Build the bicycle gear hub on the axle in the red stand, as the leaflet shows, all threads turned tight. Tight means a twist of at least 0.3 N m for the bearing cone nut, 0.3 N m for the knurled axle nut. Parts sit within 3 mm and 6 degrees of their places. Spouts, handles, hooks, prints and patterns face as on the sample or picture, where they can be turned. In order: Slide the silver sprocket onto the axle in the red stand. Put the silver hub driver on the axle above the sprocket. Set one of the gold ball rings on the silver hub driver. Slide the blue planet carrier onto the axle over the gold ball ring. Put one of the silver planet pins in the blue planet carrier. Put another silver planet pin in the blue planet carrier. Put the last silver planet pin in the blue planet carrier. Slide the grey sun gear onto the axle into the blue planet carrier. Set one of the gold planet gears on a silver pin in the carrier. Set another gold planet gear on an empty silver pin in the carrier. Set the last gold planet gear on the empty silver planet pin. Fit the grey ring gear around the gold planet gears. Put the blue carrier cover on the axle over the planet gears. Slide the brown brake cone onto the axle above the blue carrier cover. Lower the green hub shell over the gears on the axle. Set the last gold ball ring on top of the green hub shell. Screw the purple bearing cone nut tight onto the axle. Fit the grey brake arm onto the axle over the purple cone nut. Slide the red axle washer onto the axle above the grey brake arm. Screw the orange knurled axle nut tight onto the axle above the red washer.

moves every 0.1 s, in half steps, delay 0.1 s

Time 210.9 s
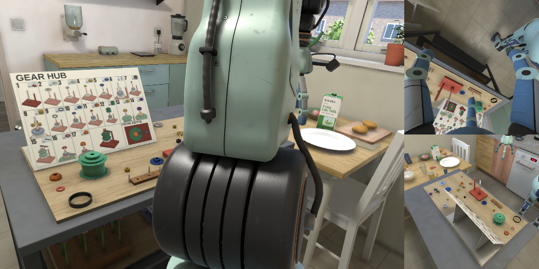C523 R555549415500600499429499429142t500418647i571541647m429541647e516455344

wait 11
B501497500
B502494500
B502492500
B503490500
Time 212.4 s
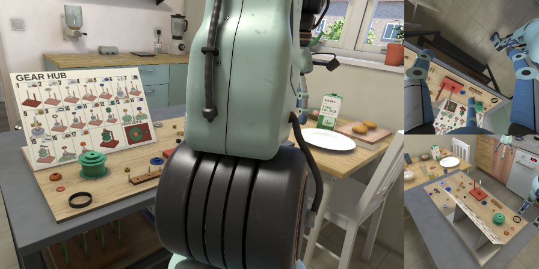C523 R556549416500600499429499429142t500418647i571541647m429541647e517455345

B504487500
B504484500
B505482500
B506480500
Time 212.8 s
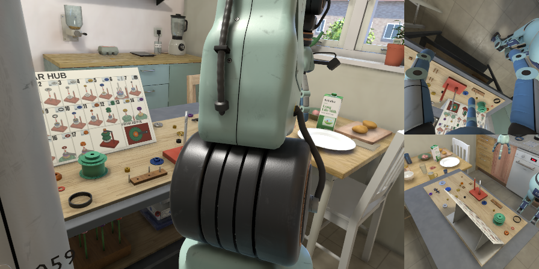C523 R559549422500600499429499429142t500418647i571541647m429541647e520455350

B506478500
B506476500
B507474500
B508472500
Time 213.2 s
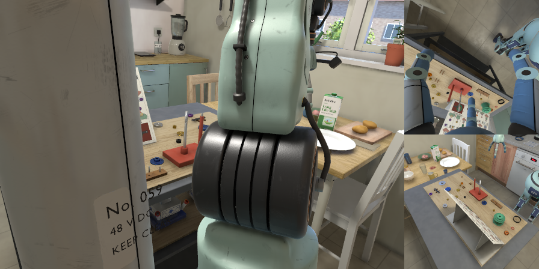C523 R564549431500600499429499429142t500418647i571541647m429541647e524455358

B509469500
B509468500
B509466500
B510466500
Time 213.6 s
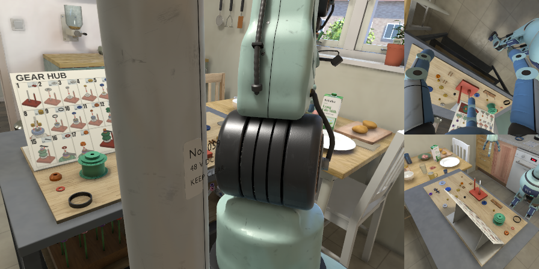C523 R571549443500600499429499429142t500418647i571541647m429541647e531455370

B510465500
B510463500
B510462500
B511461500
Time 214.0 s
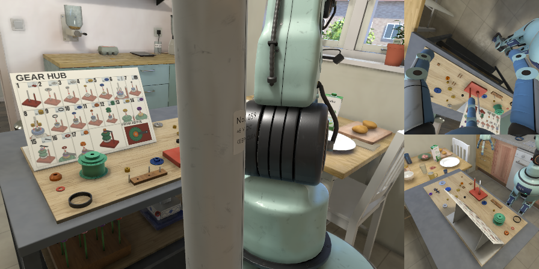C523 R579549457500600499429499429142t500418647i571541647m429541647e539455384

B511460499
B511461499
B512460500
B511460500
